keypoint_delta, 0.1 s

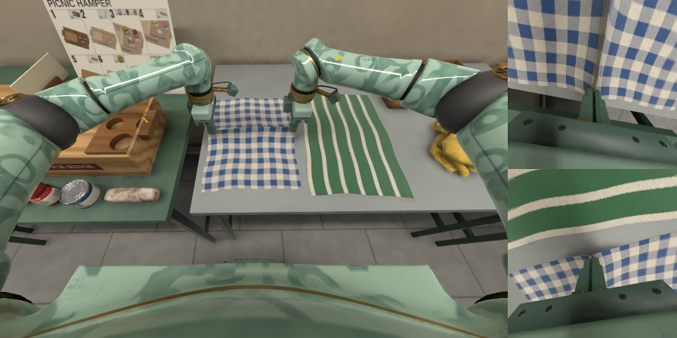R 132 425 405, 0 100 0, 0 0 -100, 2. L -139 425 395, 1 100 0, 0 0 -100, 2. Base. Head 0 60. Camera 1271, 0 87 50, 100 0 0

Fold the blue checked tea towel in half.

R500466502500499506500500497 L500466504500499495500500504 B500500500
